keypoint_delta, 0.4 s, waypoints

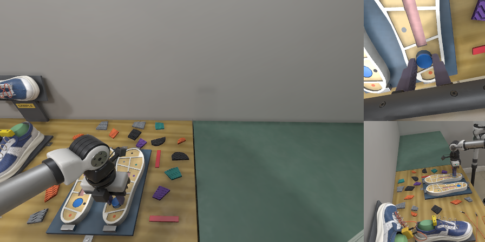R -206 506 245, 0 100 1, 100 0 -6, 28. Base. Camera 1368, 0 62 78, 100 0 0

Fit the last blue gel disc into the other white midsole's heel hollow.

R498506500504500500496500500 B500499500
